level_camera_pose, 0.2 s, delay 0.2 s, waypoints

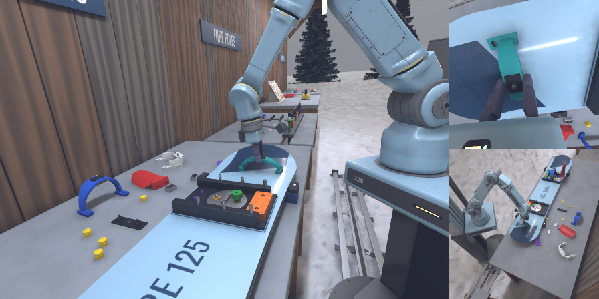R 88 236 646, 16 98 -8, -39 -1 -92, 29. Base. Camera 325, -2 30 95, 100 7 0
R522559412516598492461499408029 B500500500

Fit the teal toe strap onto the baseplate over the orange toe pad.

R519545404512599491439500421021 B500500499
